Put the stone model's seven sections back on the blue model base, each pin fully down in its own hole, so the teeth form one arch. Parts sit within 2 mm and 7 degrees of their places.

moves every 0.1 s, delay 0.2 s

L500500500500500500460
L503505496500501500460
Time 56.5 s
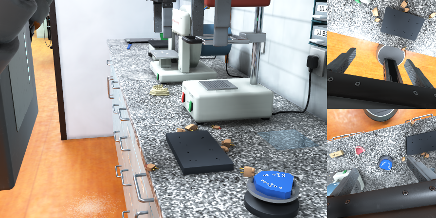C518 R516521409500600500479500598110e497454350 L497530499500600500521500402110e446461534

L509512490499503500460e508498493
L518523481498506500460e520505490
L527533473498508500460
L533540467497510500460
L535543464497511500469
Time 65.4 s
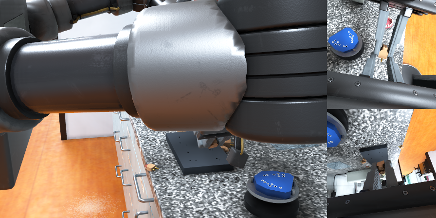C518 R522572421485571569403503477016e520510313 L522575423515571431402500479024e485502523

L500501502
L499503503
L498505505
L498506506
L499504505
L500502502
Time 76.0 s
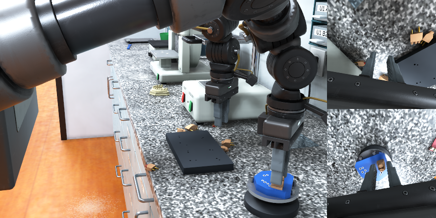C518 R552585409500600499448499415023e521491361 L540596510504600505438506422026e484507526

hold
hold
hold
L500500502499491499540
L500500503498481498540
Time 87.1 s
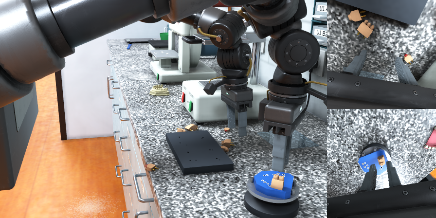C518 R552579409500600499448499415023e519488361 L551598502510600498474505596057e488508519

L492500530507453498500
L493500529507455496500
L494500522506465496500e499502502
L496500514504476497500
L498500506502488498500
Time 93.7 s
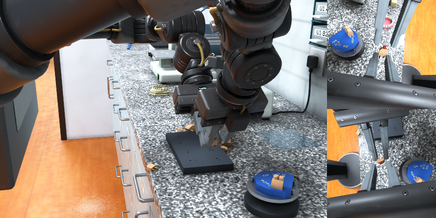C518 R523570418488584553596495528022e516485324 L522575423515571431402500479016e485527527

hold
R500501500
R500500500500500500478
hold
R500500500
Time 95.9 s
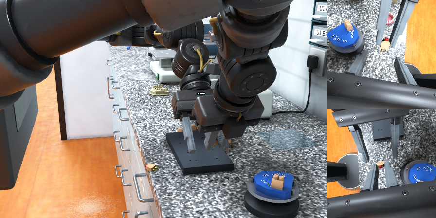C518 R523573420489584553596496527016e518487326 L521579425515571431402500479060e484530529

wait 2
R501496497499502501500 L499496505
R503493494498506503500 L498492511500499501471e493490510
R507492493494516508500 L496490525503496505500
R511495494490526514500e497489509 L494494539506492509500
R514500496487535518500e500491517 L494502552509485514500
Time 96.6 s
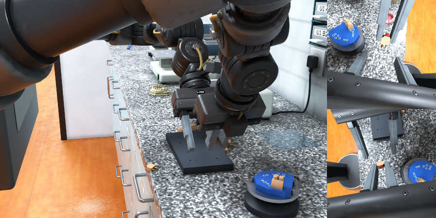C518 R523572418489584553597498524016e517486325 L521577427515571431402500479060e482528530

R516503498485541519500e502494520 L494511562512480518500
R517504498485545518500e503497522 L494515567514477520500
R518505497485547516500e503498523 L494516569516475520500
R518504496486547515500e503500523 L493515569516474518500
R517504496486547513500e502500524 L493515568516473515500e487483510
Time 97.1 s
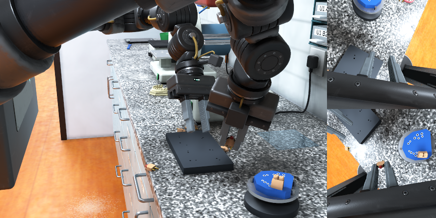C518 R530572416492592539588525460016e517483333 L518579454512584448414482452031e474520540

R517504497486549511500e502501525 L493516569517472514500e488473507
R516504497486549509500e502502526 L493515569518472512500e490468503
R516504497488548507500e502503526 L493514568518472510500e492471501
R517503496488550505500 L494514566517472508500e494476499
R517503497488549503500 L495515552514478505500
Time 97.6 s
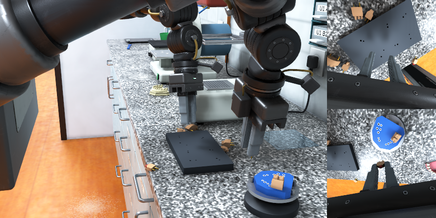C518 R539574414496598520520521404016e518483345 L514587489505597478453483414031e467509546

R516504497489546502500 L496517536510485503500
R512508498492536500500 L498515519506492502500
R509509498495525499500 L500510507
R504508498497513500500
R501505498499505500500
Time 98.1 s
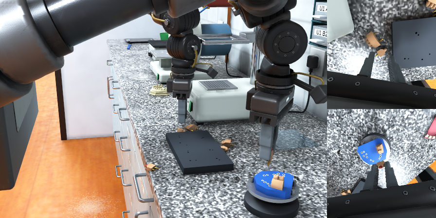C518 R547576413500600503443502418016e519487358 L512595512500600499486499401031e466505546

hold
hold
L500501500
hold
hold
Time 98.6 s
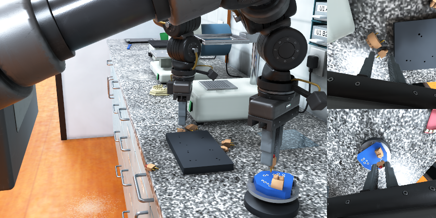C518 R548578413501600500433501425016e520489360 L512596513500600500486500401031e466506546

R500503500 L497501499500501499500
R500507500 L495504499500502499500
R500511500 L494510500500503500500
R500513500 L496513500
R500512500 L498512500500501500500
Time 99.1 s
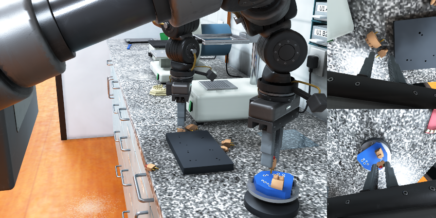C518 R548580413501600501433501425016e520490360 L511597512501600500485500401031e465506546

R500509499 L499509500
R500506499 L499506500
R500504499 L499502500500500500469
R501504500
R501504500
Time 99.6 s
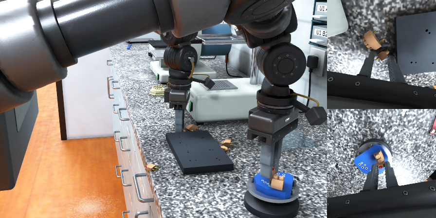C518 R549585412501600500434501425016e522494360 L510602512500600500483500401031e466510547

hold
R500501500
R500501500
hold
L499500499
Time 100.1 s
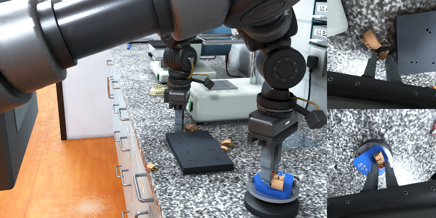C518 R549587412501600500433501425016e522495360 L510602512500600500483500401020e466510547

L498500498
L495499497
L494499496
L495500497
L497501498
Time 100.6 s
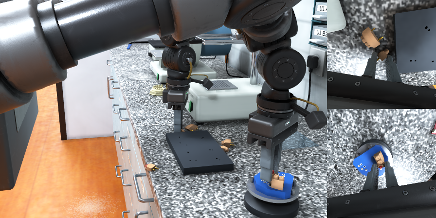C518 R549587412500600500433501425016e522495360 L508602512500600500483500401020e466510547

hold
L499500499500500500514
L499500499500500500511
L500500500
hold
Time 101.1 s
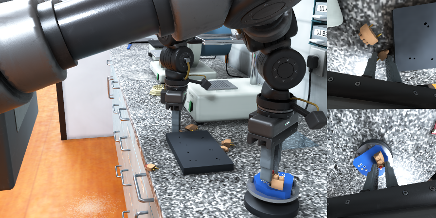C518 R549587412500600500433501425016e522495360 L507602511500600500483500401020e465510547

hold
L500498500
L500495500
L500487500500501500500
L500482500500503500495e497485499
L500482500499512501500
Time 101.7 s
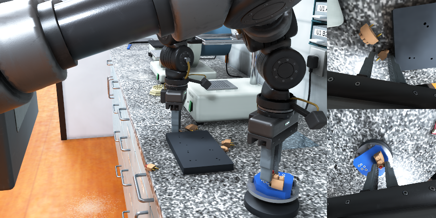C518 R549587412500600500433501425016e522495360 L507602511500600500483500401031e465509548

L501488501497523503500
L502496502496535504500
R500500500 L502502503495541503500
L502504503495536502500
L501502502496526502500
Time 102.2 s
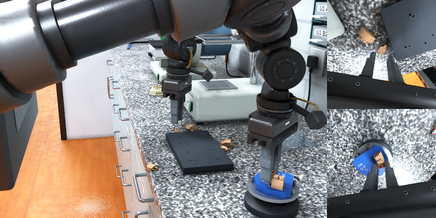C518 R549587412501600501434501425016e522495360 L508595511496600496447495415026e464504547

L501501501498514501500
hold
L500500500
hold
hold
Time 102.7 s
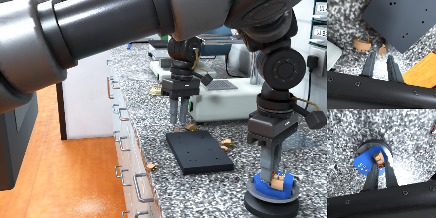C518 R549587412501600501434501425016e522495360 L508596512492599493423490436026e465505546

R500501500 L498502500500496500500e498497501
R500502500 L495505501500492500500e496502504
R500504500 L494510501500491500500e496507505
R500506500 L495514501500492500500
R500506500 L497513500
R500504500 L498511499500498500500
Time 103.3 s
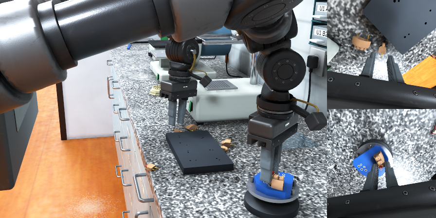C518 R549588412501600501434501425016e522495360 L507598512493599493429490430026e464506547

L499506499
L500503500
hold
hold
R500502500500500500515 L501500500500500500474
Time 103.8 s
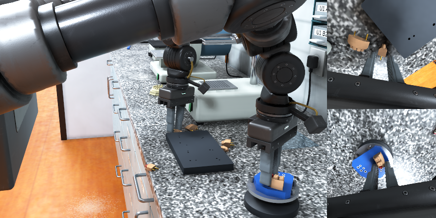C518 R549589413501600500433501425016e522496361 L506603512493600493432490427026e464509548

R500502500500500500507
hold
hold
hold
hold
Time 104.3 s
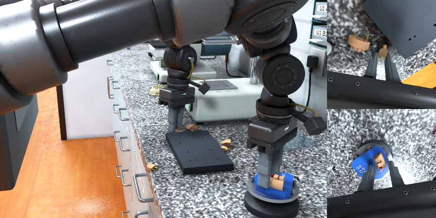C518 R549589413501600500433501425029e522496361 L506603513493599493432490427017e464509548

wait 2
R500499499
R500494499 L499498500
R500488500 L499494499
R500481500 L500486499
R499477500 L500480500
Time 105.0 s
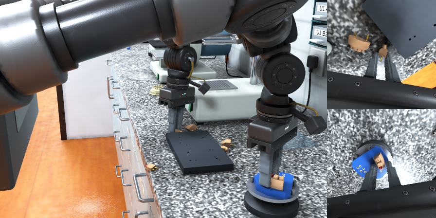C518 R549589412501600500433501425023e522496360 L506603513493599493432490427016e464509548

R499481499e495485501 L500480500
R500488500 L499485500
L500491500
L500497500
hold
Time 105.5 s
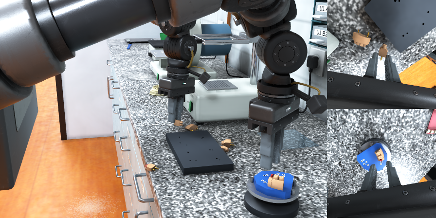C518 R549580412501600500433501425023e520489360 L506595512494600493432490427016e462504548

hold
hold
R493496500505504501507 L502498488497502499500
R486492500511510503500 L504495474494505498500
R478487499519518507500 L507491456490508496500e506499495
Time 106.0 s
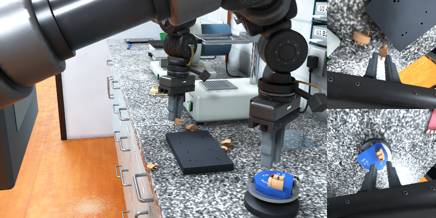C518 R549579413501600501433501426023e520489360 L506594512493599492432490427016e462504548

R471483499525523510500 L510488441487510494500e508498493
R467479499528525514500 L511486433485512492500
R465477500528525517500 L511485433485512492500
R466477502527524519500 L512485434485512491500
R469480503525520519500e486533441 L512486434484511490500
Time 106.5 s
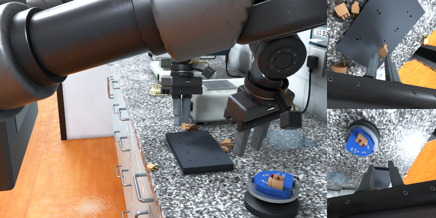C518 R535571413492592539411511457030e522496331 L511589486500596473420484442016e466504545

R477489505518514515500e490527462 L512486433484511489500
R484497507512508511500e495521481 L511485432485511489500
R492501507506504506500e499513493 L512485433485511488500
R497502504 L512485436486510488500
L512485438487509488500e519511479
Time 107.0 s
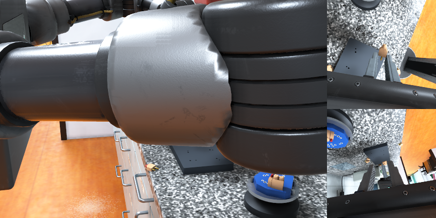C518 R523565415486571569401496485030e517511306 L517581448509584447407488466016e477510536

L510486442488508488500e518511478
R500500499 L507490458491506491500
L505493475494503494500
L503497490
hold
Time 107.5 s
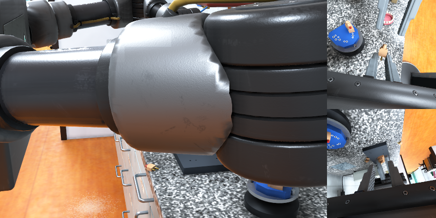C518 R523566415486571569401496485030e517512306 L521575423514572432402499479016e485515527

hold
hold
hold
R500503503500499499493
R500506506500498498500
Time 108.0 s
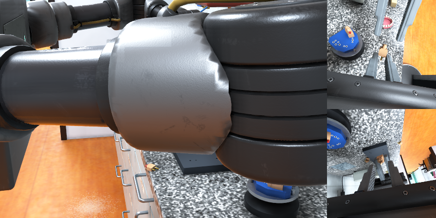C518 R523566416486571569401496485030e517512306 L522575423515571431402500479016e485515527

R499510510501498498500
R498513512
R498512511500499499500
R498509509
hold
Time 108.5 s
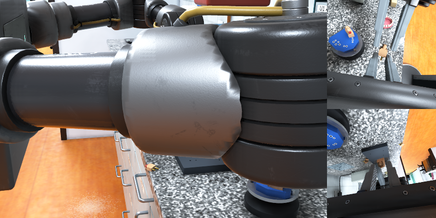C518 R522571420486571569402498482023e520515311 L522575423515571431402500479016e485515527

R499502502
hold
R500500500500500500477
hold
hold
hold
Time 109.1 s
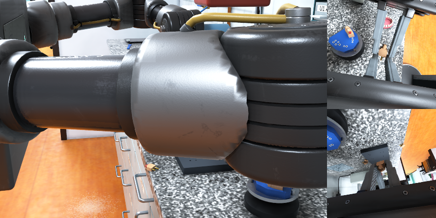C518 R522572422486571569402499482017e520516312 L522575423515571431402500479016e485515527

L499500500500500500515
L499500500500500500508
hold
L500500500
L500501501500500500531
L500502502
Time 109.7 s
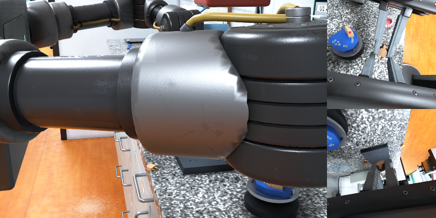C518 R522572422486571569402499482016e520516312 L522575423515571431402500479024e485515527

L499504504
L499506506
L499506506
hold
L499501501
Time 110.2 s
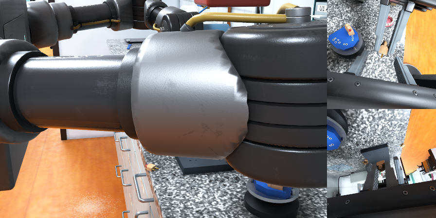C518 R522572422486571569402499482016e520516312 L521577425515571431402500479060e484517528

hold
hold
hold
R502497497499500499500 L499496504
R506495493497499498500 L498492510501502499487
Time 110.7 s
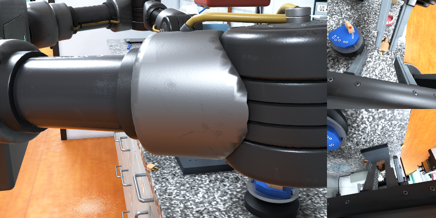C518 R522572422486571569402499482016e520516312 L521577425515571431402500479060e484517529

R513497491490495494500 L497490522504507494500
R521501492482491490500 L497493533509514487500
R528505494476488487500 L497501544514523480500e484476515
R532508495472486487500 L498508551519531476500
R534509494470485487500e502458573 L499512554521537475500
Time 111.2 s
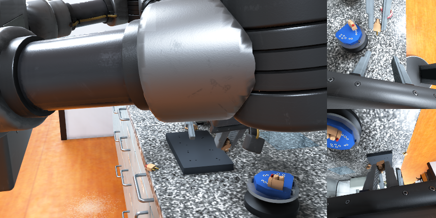C518 R529571418489582555404505473016e521508317 L520574435515575435401513493047e480512533

R533508493470484488500e496463577 L500513553522539475500
R529509494474486491500e493475572 L499513553522540477500
R523509495478488494500 L498512554522542480500
R515509497486492496500 L499512554522543482500
R507508498 L500512554522544484500e492483501
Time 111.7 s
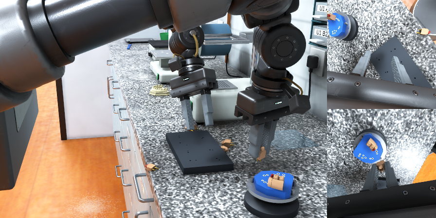C518 R545576415497600509415502447016e521490351 L519580463514589457434541563047e472501539

R502506498498499499500 L499512554522545487500e493482499
L499511553522546489500
L499511553522546492500e496496502
L499511554521546494500e497502504
L499511554521546497500e497507506
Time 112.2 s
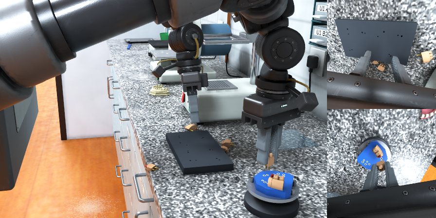C518 R547579414499600500418499442016e520490362 L519586491512598482511516598047e468493540

L499512551520544499500e498509506
L499514539516535501500e500512505
L499516527511524501500e502512503
L499514514506513501500
L500509505
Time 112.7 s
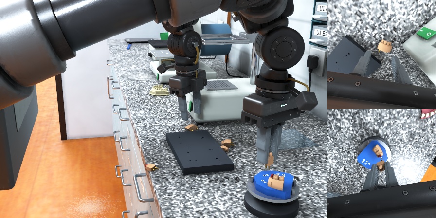C518 R547579414499600500418499442016e520490362 L519593515511599506574488566047e466497543

L500504500
hold
hold
hold
R500503500 L502501498503500504500
R500507500 L503502496505499509500
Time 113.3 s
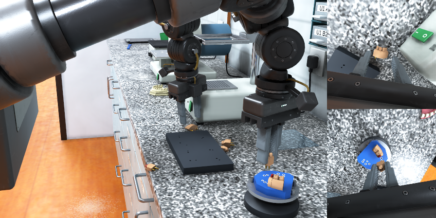C518 R547579414499600500418499442016e520490362 L518596517511599508579486560047e467499543

R500511500 L505506494507499513500
R500513499 L505509495507499515500
R500512499 L503512498505499511500
R500509500 L500513501503500505500
R500505501 L498512503501500501500
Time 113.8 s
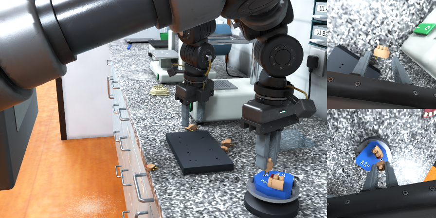C518 R547583414499600500418499442016e521492362 L520599516494598517580494560047e478500531

R499505501 L498508502
R500507500 L500504501
R501507499500500500500
hold
L500500500500500500460
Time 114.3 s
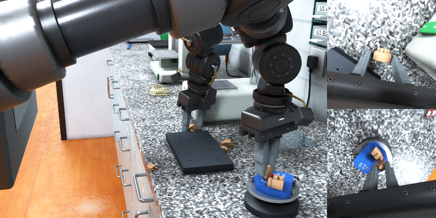C518 R547586415500600500418499442016e522495362 L520603516490598519580496561047e481503528

L500500500500500500460
R500500500 L499500500500500500460
L499500500500500500460
hold
hold
